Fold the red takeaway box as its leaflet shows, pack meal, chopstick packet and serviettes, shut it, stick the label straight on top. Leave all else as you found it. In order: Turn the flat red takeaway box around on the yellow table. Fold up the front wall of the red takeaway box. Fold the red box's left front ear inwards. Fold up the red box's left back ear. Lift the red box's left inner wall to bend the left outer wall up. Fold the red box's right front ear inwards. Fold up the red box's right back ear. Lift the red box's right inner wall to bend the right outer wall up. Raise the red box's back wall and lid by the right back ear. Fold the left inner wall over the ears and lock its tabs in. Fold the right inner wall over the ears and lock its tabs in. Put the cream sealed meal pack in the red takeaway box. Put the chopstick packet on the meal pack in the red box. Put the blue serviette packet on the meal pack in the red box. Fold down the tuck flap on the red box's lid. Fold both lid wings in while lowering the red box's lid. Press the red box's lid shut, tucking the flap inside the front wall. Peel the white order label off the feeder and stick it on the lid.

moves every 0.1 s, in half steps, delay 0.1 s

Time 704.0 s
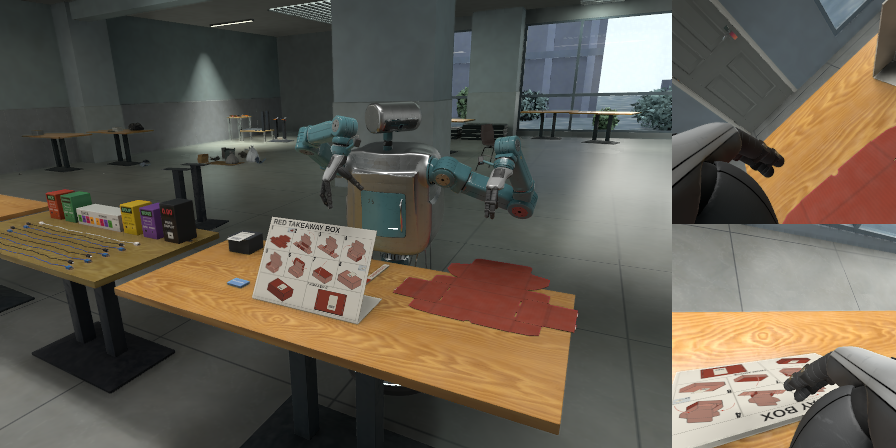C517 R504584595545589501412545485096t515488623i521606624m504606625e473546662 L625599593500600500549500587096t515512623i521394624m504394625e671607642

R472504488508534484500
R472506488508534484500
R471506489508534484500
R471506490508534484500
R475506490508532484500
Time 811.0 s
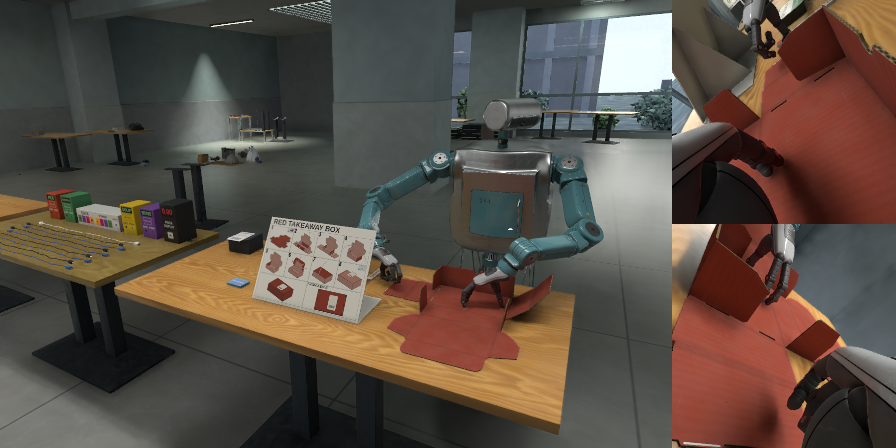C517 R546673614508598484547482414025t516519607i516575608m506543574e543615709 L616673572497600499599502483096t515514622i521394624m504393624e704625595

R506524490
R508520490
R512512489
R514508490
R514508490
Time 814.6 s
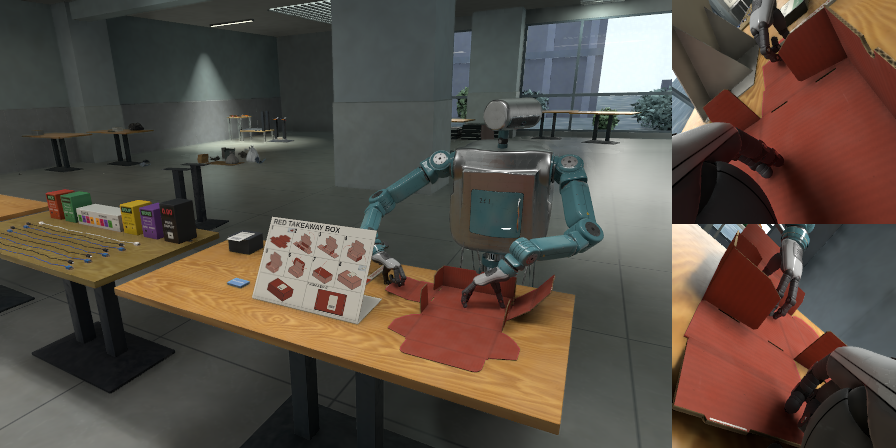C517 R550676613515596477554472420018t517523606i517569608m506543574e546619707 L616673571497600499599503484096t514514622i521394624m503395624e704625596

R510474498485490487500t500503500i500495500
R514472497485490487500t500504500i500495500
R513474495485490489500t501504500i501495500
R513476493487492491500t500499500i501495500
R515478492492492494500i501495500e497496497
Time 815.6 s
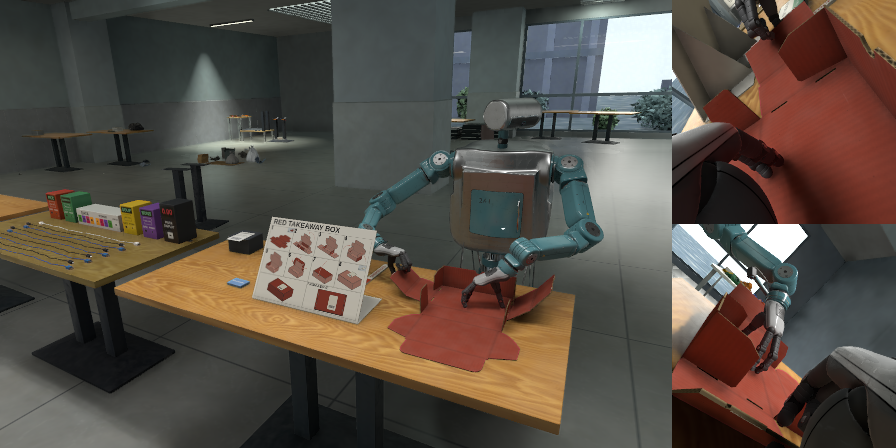C517 R557663611533587463558451435009t517524607i519554608m506543574e547621707 L616673571497600499599502484096t514514622i521394624m503395624e705625595

R509486494503498503500t501512496i502492494m500500497
R510482491510498508500t502517494i503487491
R518476488518500514500t502514494i502489493m500500497
R526468481524500521500t502516493i502489494m500500497
R532466478526500525500t502516492i502488493m500500497
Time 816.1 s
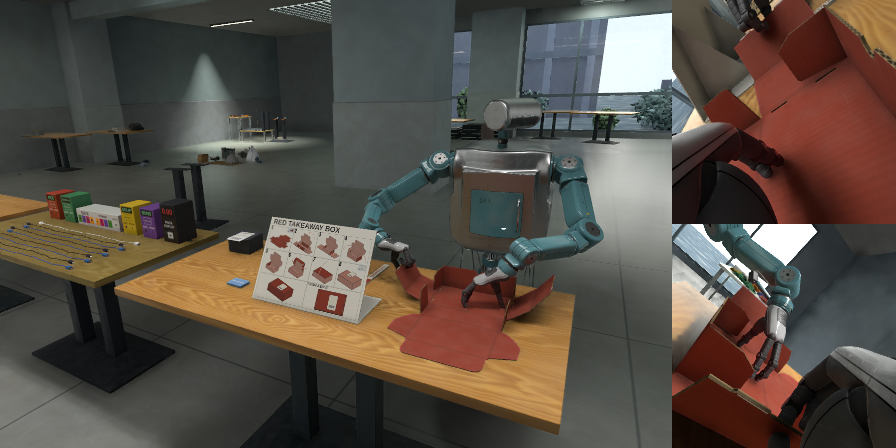C517 R560658610529591469562458434000t517532606i520548604m506544571e545617706 L616673571497600499599502484096t514514622i521394624m503395624e704625595

R535466475529500526500t503515491i503487491m500500497
R537470475529502526500t503515490i503486490m500500497
R539474474529502526500m500500497
R541478474529502526500
R543482471529500526500i503486489m500500497
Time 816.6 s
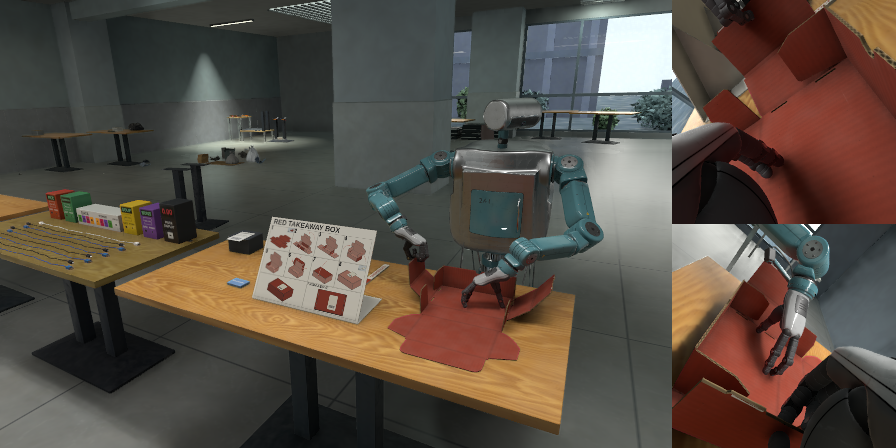C517 R569649605506600493568491427000t516534607i520548606m507544567e542607694 L616673571497600499599502484096t514514622i521394624m503395624e704625595

R543486471529500526500
R543490473529502526500
R545496473526502525500e536468417
R547500472526500523500
R545504473521500520500
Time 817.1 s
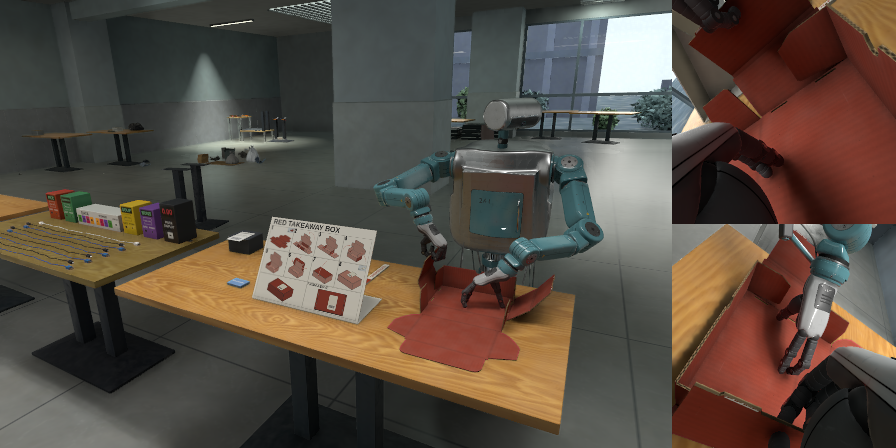C517 R579645599483597518566525429000t516534608i520548606m507544564e549600673 L616673571497600499599502484096t514514622i521394624m503394624e704625595

R543506473516502515500
R532506480511502510500
R521506487508500506500
hold
R503504497
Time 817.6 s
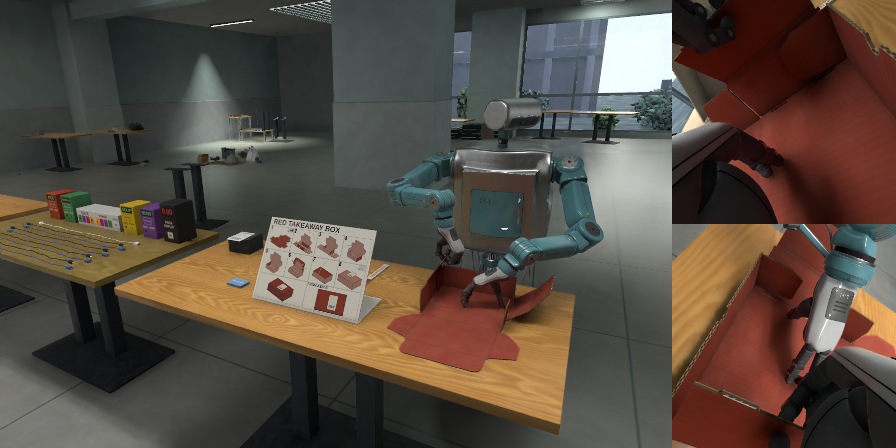C517 R589645594470590532561543434000t516534608i520548606m507544564e559596659 L616673571497600499599502484096t514514622i521394624m503394624e704625595

hold
hold
Rt503512493i502489492m500501499
Rt501504498i501496498m500500499
Rt500499500i500501500m500499500
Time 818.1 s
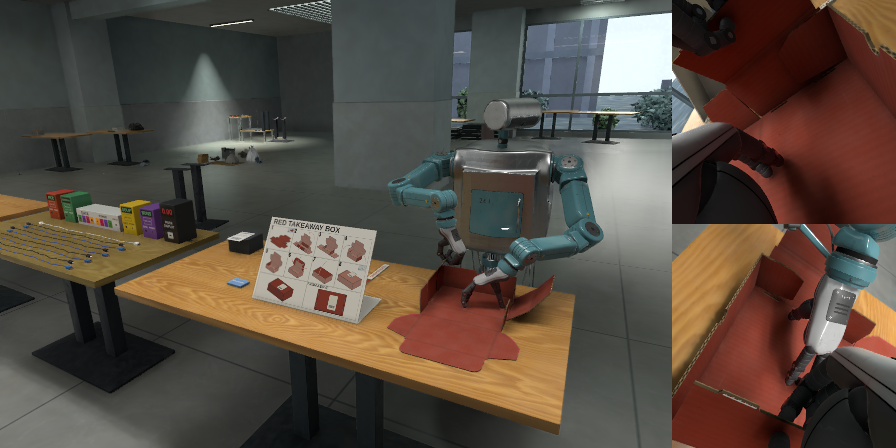C517 R589645594470590532561544434000t516534608i520548606m507545563e560596658 L616673571497600499599502484096t514514622i521394624m503394624e704625595

Rt500498500m500499501
Rt500497500i499503501
Rt500497500i499503501
Rt500495500i499507501m500500502
Rt501490500i498515501m500500506
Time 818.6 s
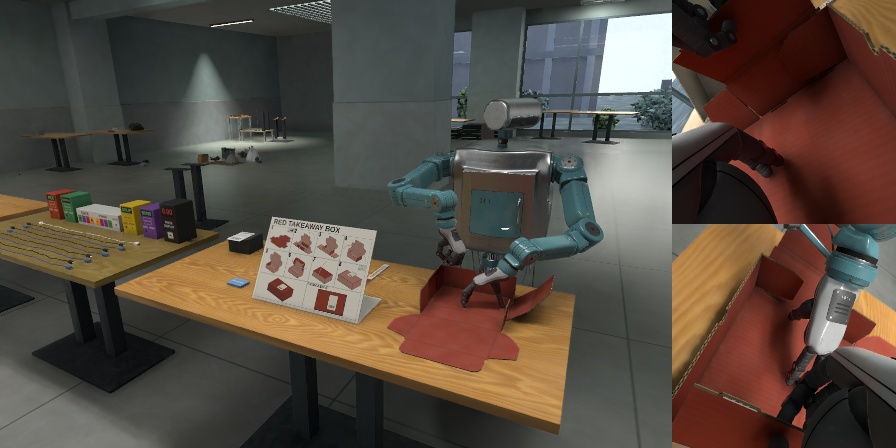C517 R589646594470590532561544434002t516530607i520551607m507544564e560596658 L616673571497600499599502484096t514514622i521394624m503394624e704625595

Rt500485498i497519500m500500506
Rt500484498i498517500m500500506
Rt499487499m500500505
Rt499490498i499504500
R498500499
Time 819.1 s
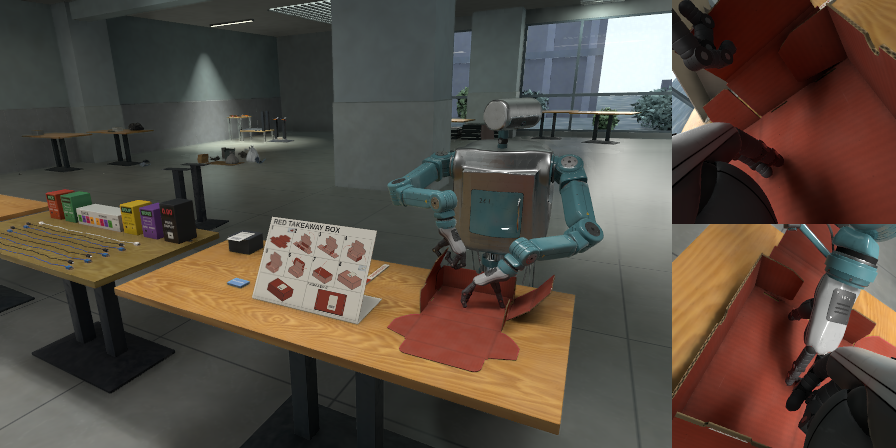C517 R589646594470590532561543434032t515512608i517574608m507543573e560596658 L616673571497600499599502484096t514514622i521394624m503394624e704625595

R496496499497500497500t501497497
R496490499495500495500t501499497
R494480501492500492500t501500497
R492470500487500489500t501501497
R489462498484498485500t501501497m500500501
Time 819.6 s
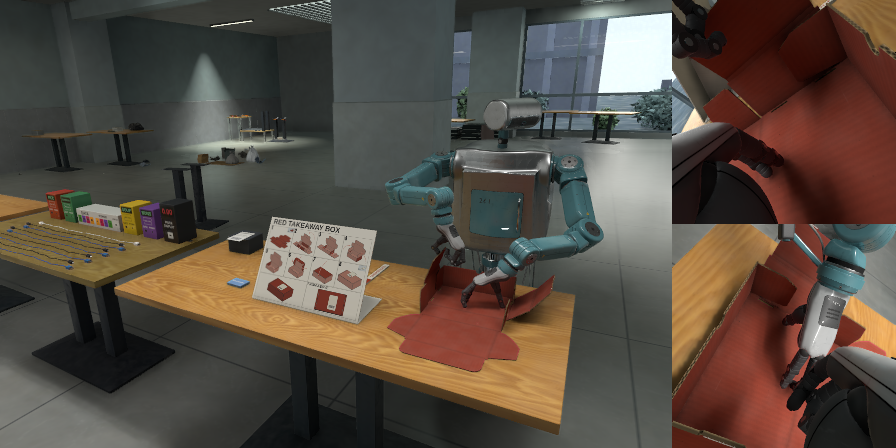C517 R589642594474593527563537432032t515512608i516574608m507544574e558596660 L616673571497600499599502484096t514514622i521394624m503394624e704625595

R486458493482496486500
R478466485475494490500t500502498 L503518505
R466478477470494493500t500503499 L503512505
R458492471467492498500t500504499 L502500508
R455502467463492501500t501504499 L499488513502504491500
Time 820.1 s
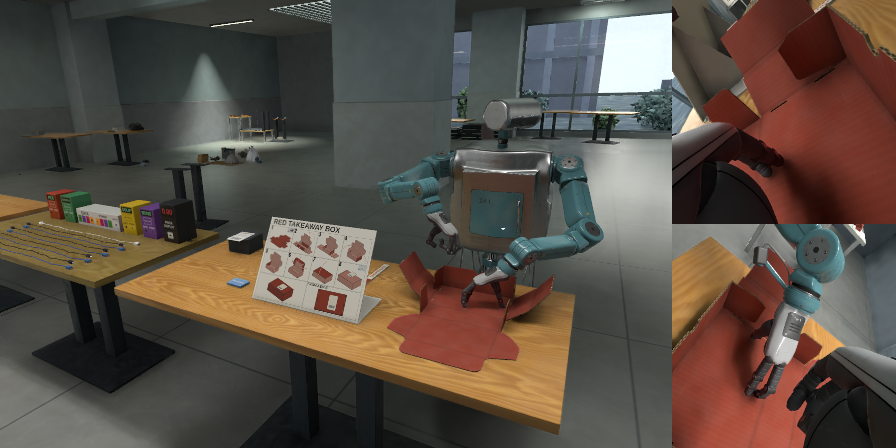C517 R583634590483598505569515429027t516517607i516574608m507544575e551596668 L616673572498600499599501484096t514513623i521394624m503393624e704625595

R454514464464490503500 L492484527500510492500
R456528461466490502500t500501500 L482482545499518494500t500501500i500499500m501500500
R458550454468490504500 L474490562499522494500
R459570450468492505500e510538508 L472498571499526494500
R464578451471492507500 L473504568499526494500
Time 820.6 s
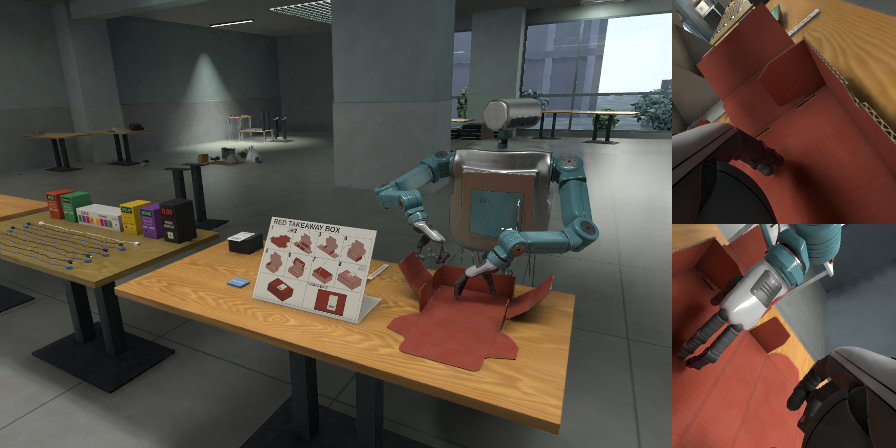C517 R572641578482594473575495434024t516520606i516574608m507544575e549603675 L612670583504600498595496470096t515514623i521394624m504392625e701624595

R467578455475492506500 L477508557501522496500
R478568466482494504500 L484514537501512498500
R487556479488496503500 L494518518500506498500
R496546491 L499522506
R497538497 L500528502
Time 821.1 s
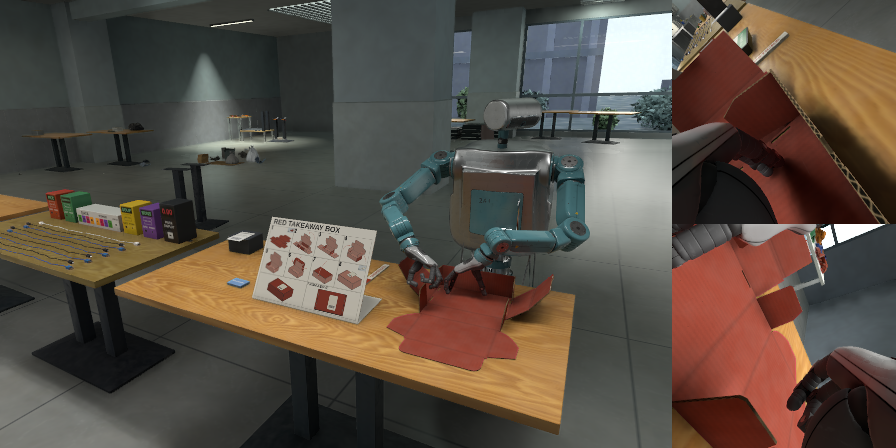C517 R565658568480588456579487440024t516520606i516574608m507544575e555613673 L608672593505600497590494458096t515514622i521395624m504393625e695624598

R498530500 L502532501
R498520499 L504532501
R500512498 L506532501500500492500m500496501
Lm500495501
Lm500494501
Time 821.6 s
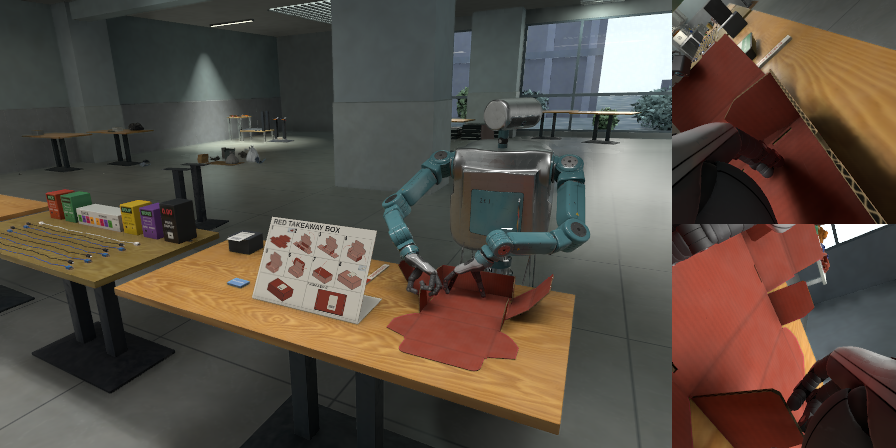C517 R565663568480587456579487440024t516520606i516574608m507544575e557616672 L607673593501600498591498458096t515514622i521395624m504396623e695626599

Lm500494502
Lm500493502
Lm500492502
hold
R496500499 Lm499491501
L505530503
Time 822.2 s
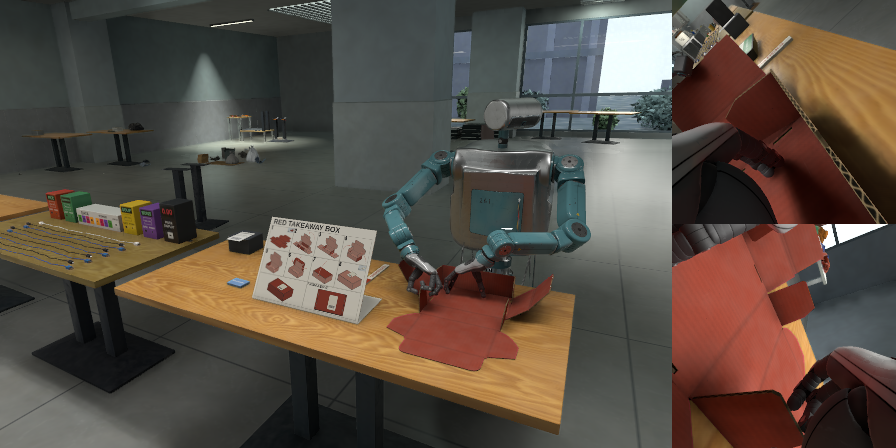C517 R565663568480587456579487440024t516520606i516574608m507544575e557616672 L607673593500600498591499458096t515514622i521395624m505395625e696626599

Lm499490500
hold
Lm499497501
Lm499499501
Rt501504500i501495500 Lm499500501
R496504499 Lm499501502
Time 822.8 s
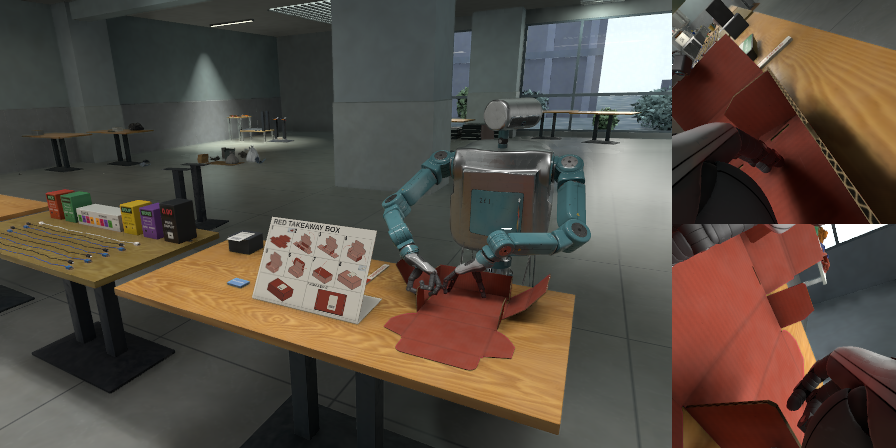C517 R565663568480587456579487440024t516520606i516574608m507544575e557616672 L607673593500600498591499458096t515514622i521395624m504388624e696626599

R494504499i501495500 Lm499502502
R491504498t500503500i500495500
R489504498t500503500i500495500 Lm499503502
R492504500i500495500 Lm500504502
R494504499500502500500t501503500i501495500 Lm500505502
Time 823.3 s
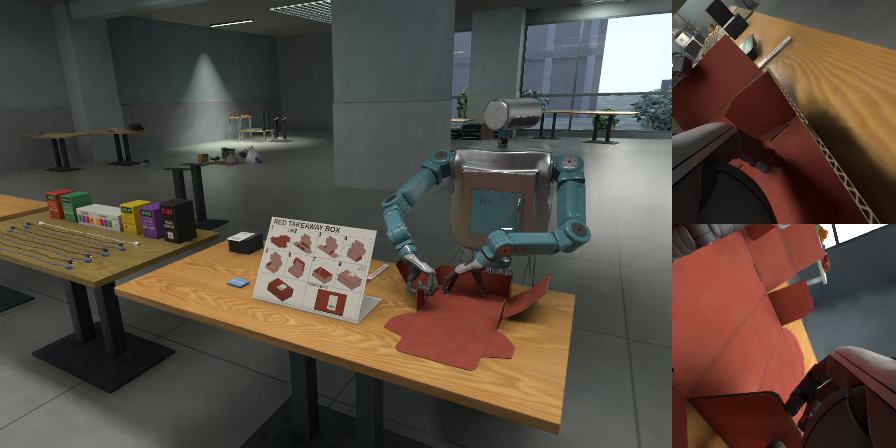C517 R563664568480587456579487440014t517525606i517565608m507544575e557616672 L607673593500600499591499458096t515514622i521395624m504388624e696626599

R496502499t501503500i501495500
Rt500504500i500495500 Lm500505503
R498502499t500504500i500495500 Lm500506503
Rt500504500i500495500
Rt500504500i501495500 Lm500507503
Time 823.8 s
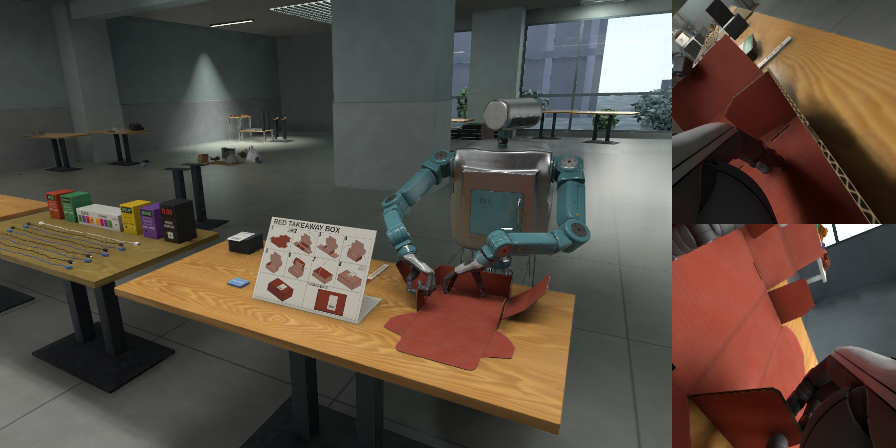C517 R563664569480587456578488439005t517531606i518558608m507544575e557616673 L607673593500600499591499458096t515514622i521395624m504389624e696626599

Rt500504500i501495500 Lm500508503
Rt500500499i500499500
Rt500503498i500498498m500500498 Lm500509503
Rt501508495i501494495m500500497
Rt501513494i502490493m500500497
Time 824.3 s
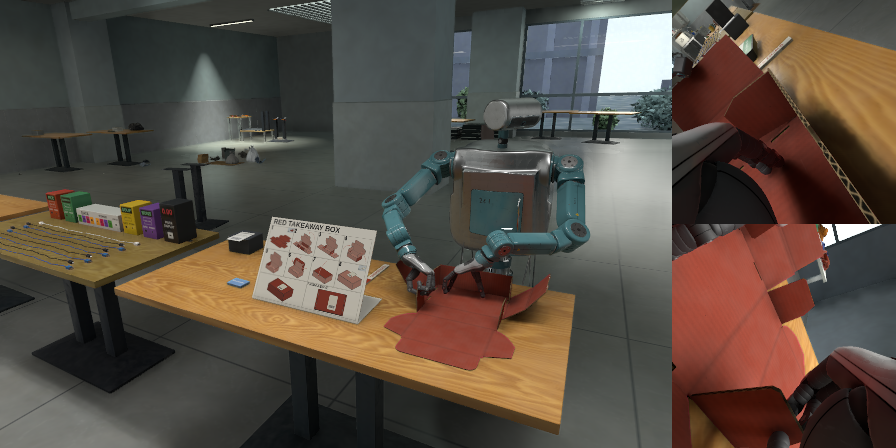C517 R563664569479587456578488439000t517533606i519553607m507544574e557616673 L607673593500600499591499458096t515514622i521395624m504390624e696626599

R500500500t502512493m500500497 Lm501510503
R505498503501500498500t502514493i502491496m500500497 Lm501510504
R508494508503500495500m500500497
R510492516505500495500i502491495m500500497
R513490521507500494500t502516491i502488493m500500497 Lm500510503
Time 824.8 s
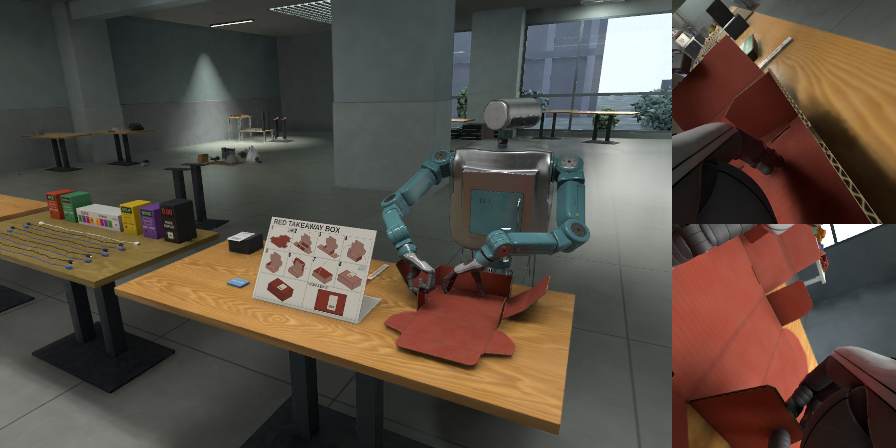C517 R564662570481588457578487439000t517535607i520549606m507546570e556616673 L606673593500600499591499458096t515514622i521395624m504391625e695626599

R517490529508500492500t503516491i503488492m500500497 Lm500511503
R519492535510500491500t503517491m500500497
R520496540512500491500 Lm500511503
R525500543512500491500i503487490m500500497 Lm499511503
R525508545514500489500e482498527
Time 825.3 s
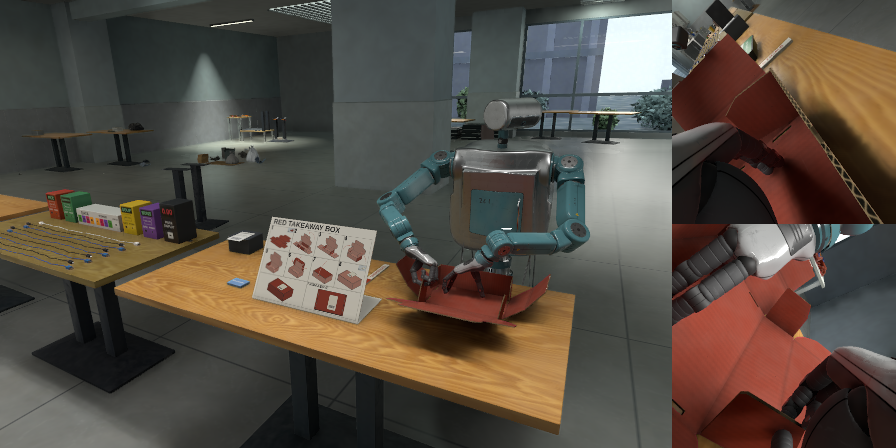C517 R569659578487592463577486438000t515536607i519550608m507546566e552615678 L606673594500600499590499457096t515514622i521395624m505391625e695626599

R523518544514500489500e486500526
R519522539512500491500t506515491m500499498 Lm499511503
R516524531511500493500 Lm499512503
R509522520
hold
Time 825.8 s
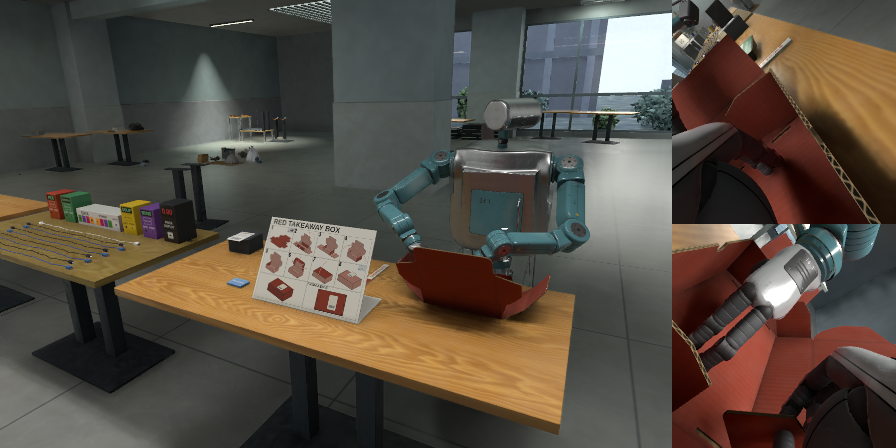C517 R574660587494595470576486437000t514537607i520550607m507545563e549614684 L606673594500600499590499457096t515514622i521395624m504391624e695626599

hold
hold
hold
R501516506503500497500
R505520511505500497500 Lm499513503
R509526519507500496500t508515491
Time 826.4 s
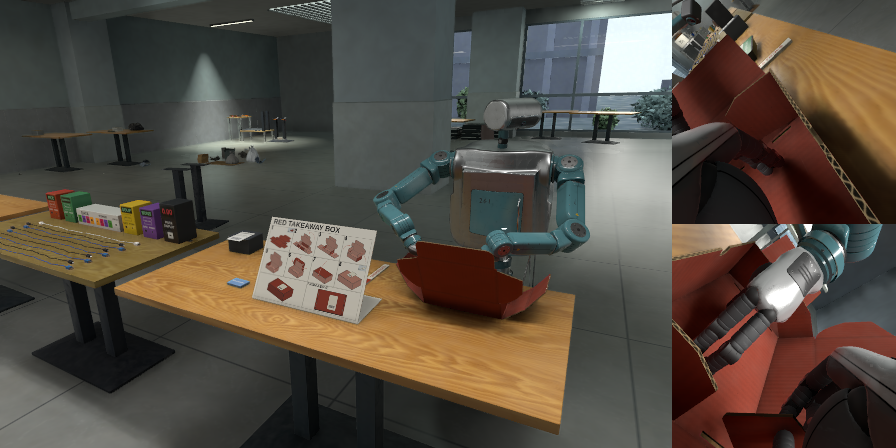C517 R575661588495596471576485437000t514537607i520550607m507545563e549615685 L606673594500600499590499457096t515514622i521395624m504391624e695626599

R511532520507502494500
R510534518507502494500
R508532515507500496500
R504530509507500496500
R503528505
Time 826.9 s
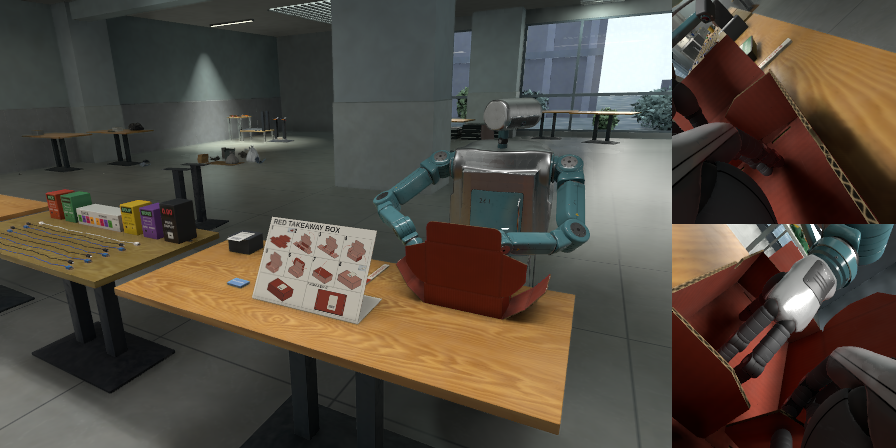C517 R578665592498597475575485436000t516536607i520550607m507545562e549616687 L606673594500600499590499457096t515514622i521395624m504392624e695626599

R501526504
R500524502504500499500
hold
R496520499 Lm500513503
hold
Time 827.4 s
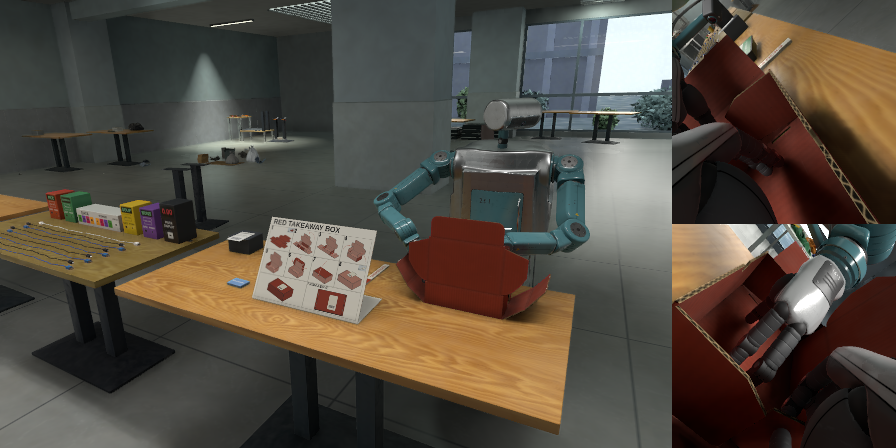C517 R579666593499597477575485436000t517536607i520550607m507546561e549617687 L606673594500600499590499457096t515514622i521395624m504392624e695626599

hold
L511524493t500494502i500506501m500510501
L511516493t500489502i500511501m500513501
L509502496t500489501i500511500m501513501
L509484496498498490500t500490500i500509499m501511501
L511458495499496496500t500489500i500510500m501509501
L510432498500496500500t500487500i500512500m500510500
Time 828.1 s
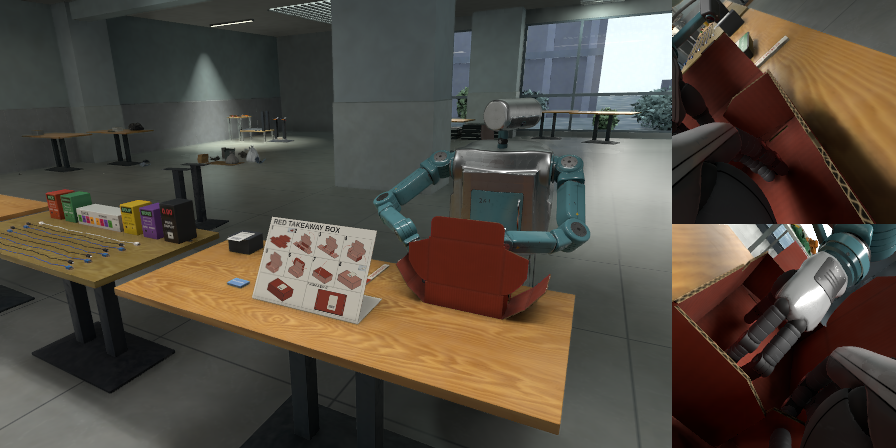C517 R579666593499597477575485436000t517536607i520550607m507546561e549617687 L608671594504600498591495458082t515501624i521408625m504402625e696625598

L517420504503494503500t500487500i500512500m500512500
L524420513503494505500t500490500i500504500m500512500e532480478
R494518501 L532442529503496503500t500496500i500504500m500511500
Rt505515492i503487489 L538468547502498501500t500498500m500505500
R494516499 L543490558502498501500t500501500i500501500m499500500
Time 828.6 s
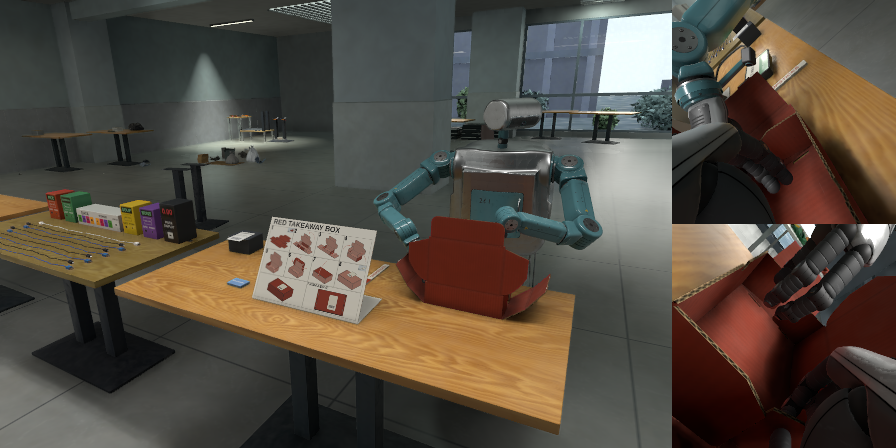C517 R579666592499597477575486436000t517536607i520550607m507546561e550617687 L614652597501600499592499462052t515486624i521420625m504418625e703621593

L541506558t500493500i500505500m500502500
R496514499502500500500 L529522544t500499500i501500500
L515534527t500494500i500504500
R494514499 L503534505t500502500i500498500
L496528491
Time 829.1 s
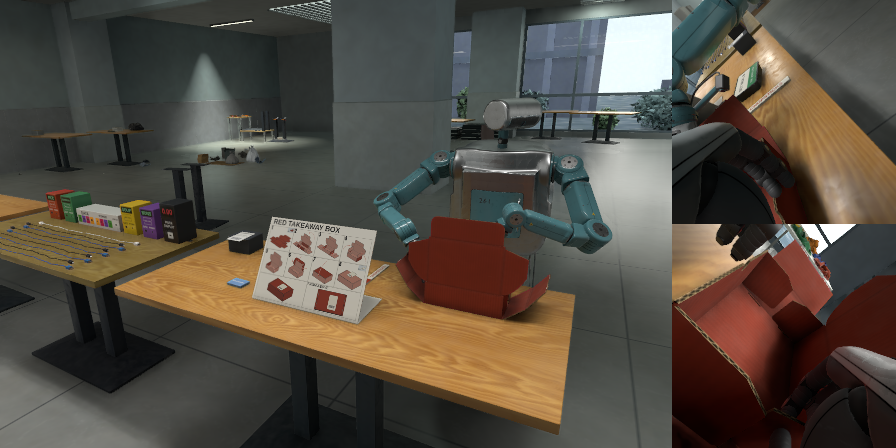C517 R579666592498597477575486436000t517536607i520550607m507546561e550617687 L622655610500600500593500463045t515482624i521424625m504422625e712626596

L490516484
L490508484
L493500487
L498496492
L504486499
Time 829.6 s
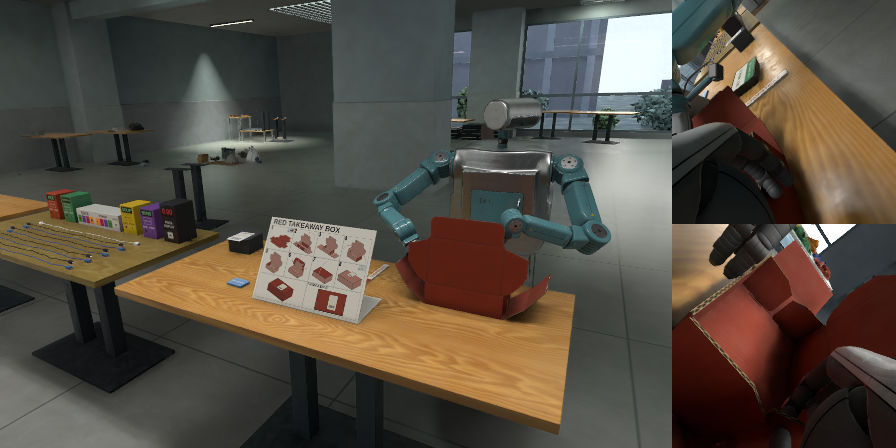C517 R579666592498597477575486436000t517536607i520550607m507546561e550617687 L621658607500600500593500462047t515484624i521422625m504422625e711627596

L506474501
L508462492
L509456475500498500500
L504460450498494500500
L501470426496492501500
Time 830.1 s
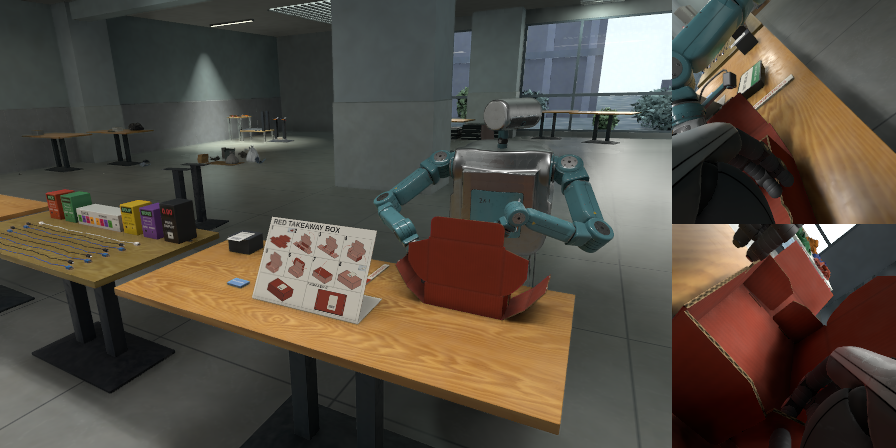C517 R578666592499597477575486436000t517536607i520550607m507546561e550617687 L623650605500600500593500463047t515484624i521422625m504422625e712624594

L501478409494490501500
L502482403494488501500
L507482408495490503500
L517482416495492503500
L534484428493494506500
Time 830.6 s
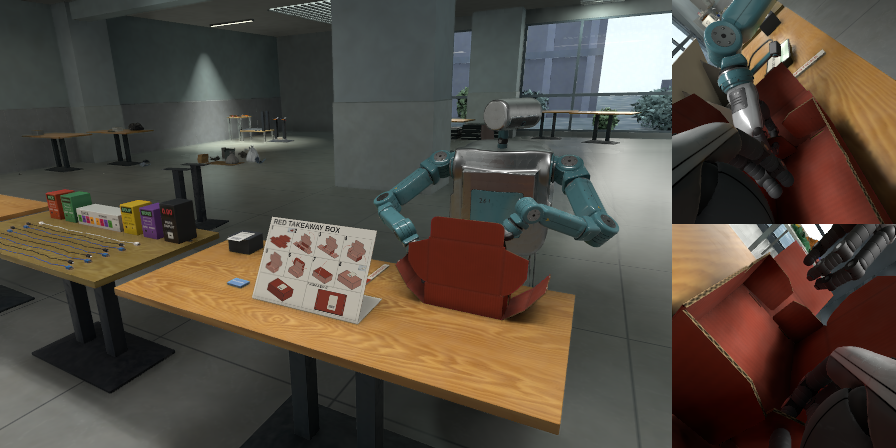C517 R578666592499597477575486436000t517536607i520550607m507546561e550617687 L624643583498600495596501471047t515484624i521422625m504422625e713617589

L550484441494496510500
L557484454496498509500
Rt505515493i503486489 L557486462498498509500
L544490471497498507500
L530494480499500504500
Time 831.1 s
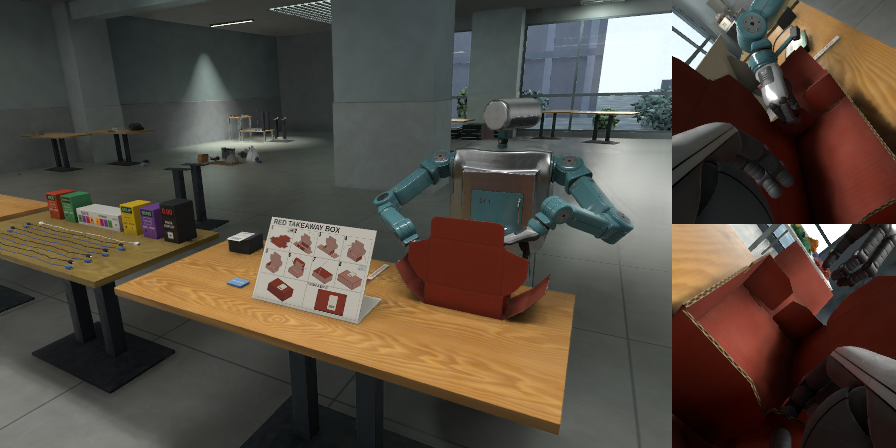C517 R578666592499597477575486436000t517536607i520550607m507546561e550617687 L636639568491599491597507475047t515484624i521422625m504422625e725615589

L514498489
L503500495500500500500
hold
hold
hold
